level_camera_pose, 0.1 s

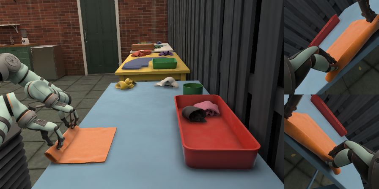R -314 385 702, 18 98 -1, 98 -18 -5, 6, tips 13 31 104, 18 48 106, 3 52 104. L -310 386 869, 18 98 -1, -98 18 5, 1, tips 13 -30 106, 19 -43 106, 4 -44 105. Base. Camera 425, -1 29 96, 100 4 0
R421596426518598499598482495006t500500500i500500500m500500500 L423596467518598499402518505001t500500500i500500500m500500500 B500500500

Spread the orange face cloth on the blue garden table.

R423596425505600500600495495000t501510497i499490496m500499500 L424596467505600500400505505000t501484495i498509496m500505498
